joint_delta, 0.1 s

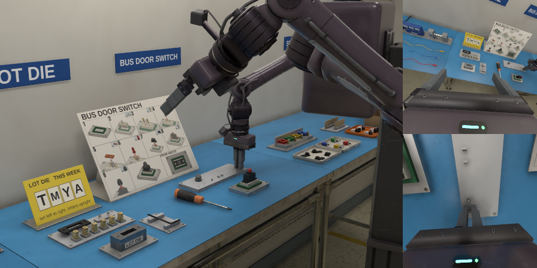R joints 69 52 -101 87 -62 -11 -133, 456 -294 928, 0 0 -100, 97 -23 0, 8. L joints 113 147 -68 132 -83 34 -99, 255 462 1328, 73 -22 -64, -16 -97 16, 110. Torso joints 920. Base. Camera -199 1287 1510, 44 -86 -26, -89 -46 0

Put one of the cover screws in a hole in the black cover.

R502501501502498500501492 B500500500
